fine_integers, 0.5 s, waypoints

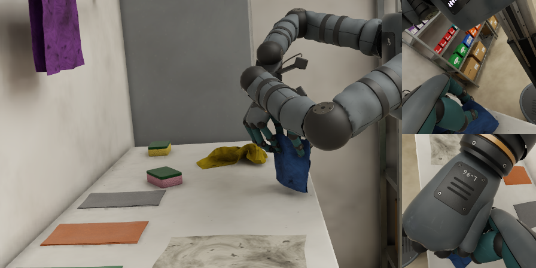R 363 -49 112, -31 -18 -93, 63 69 -35, 1, tips 15 34 126, 21 50 126, 4 50 127, -13 47 122, -28 48 110. L 303 -8 113, -8 -18 -98, 70 69 -18, 1, tips 16 -35 124, 21 -51 126, 8 -51 125, -13 -47 122, -27 -48 109. Camera 379 1201 401, 13 -97 -19, -99 -11 -8
36264,-4928,11187,-10673,-26792,4271,69,1510,3439,12552,2059,5020,12558,405,4996,12651,-1282,4700,12185,-2792,4847,10960,30319,-755,11295,-11845,-28830,3077,62,1571,-3494,12419,2137,-5055,12571,839,-5058,12479,-1272,-4688,12182,-2681,-4767,10888

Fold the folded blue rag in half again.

39766,-1323,7794,-10688,-26785,4256,0,1626,5380,11888,2022,3986,12175,459,4311,12303,-1279,4683,12179,-2785,4844,10960,33931,2948,7937,-11603,-28222,4783,0,2143,-7751,9981,1801,-2448,11166,509,-4070,11904,-1101,-4156,11864,-2726,-4841,10912
